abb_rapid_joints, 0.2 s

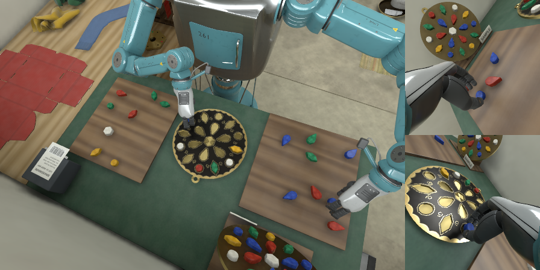R joints 59 16 -66 125 24 -102 58, 419 7 31, -1 0 -100, 93 36 -1, 18, tips 15 28 124, 21 61 125, 4 62 126. L joints 76 82 -71 80 106 -51 -31, 519 524 49, 0 0 -100, -93 36 0, 33, tips 15 -22 124, 21 -71 125, 4 -71 125. Torso joints 239. Base. Camera 720 236 732, -34 -22 -92, -39 92 -7
T_ROB_R: MoveAbsJ [58.6,15.8,-66.1,125.2,23.9,-102.4,58.4], vmax, fine, tool0;
T_ROB_R: g_MoveTo 18.2;
T_ROB_R: Set_thumb [14.8,28.5,124.1];
T_ROB_R: Set_index [20.9,61.1,125.0];
T_ROB_R: Set_middle [4.5,62.3,125.5];
T_ROB_L: MoveAbsJ [76.1,82.2,-71.3,80.1,106.0,-50.8,-31.1], vmax, fine, tool0;
T_ROB_L: g_MoveTo 33.5;
T_ROB_L: Set_thumb [15.1,-22.3,124.4];
T_ROB_L: Set_index [21.2,-70.6,125.2];
T_ROB_L: Set_middle [4.1,-71.0,125.4];
Set_torso [238.5];
Set_base [0.0,0.0,0.0];

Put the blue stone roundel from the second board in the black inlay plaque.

T_ROB_R: MoveAbsJ [58.3,16.0,-66.9,124.9,22.6,-101.6,58.3], vmax, fine, tool0;
T_ROB_R: g_MoveTo 2.9;
T_ROB_R: Set_thumb [14.8,34.9,122.4];
T_ROB_R: Set_index [20.6,57.9,124.0];
T_ROB_R: Set_middle [4.0,58.4,124.2];
T_ROB_L: MoveAbsJ [74.1,82.1,-72.1,80.5,105.8,-47.6,-30.6], vmax, fine, tool0;
T_ROB_L: g_MoveTo 33.8;
T_ROB_L: Set_thumb [14.9,-22.4,124.4];
T_ROB_L: Set_middle [4.1,-71.6,125.4];
Set_base [0.0,-0.1,0.0];
